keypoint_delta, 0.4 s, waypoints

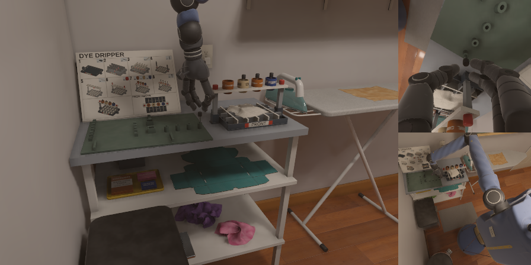R 4 298 964, 13 98 16, -71 -2 70, 19, tips 0 -21 176, 15 20 178, -15 20 178. Base. Camera 402, 0 39 92, 100 0 0

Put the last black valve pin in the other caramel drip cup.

R502527501501500495496500502t500500500i500500500m500500500 B500500500
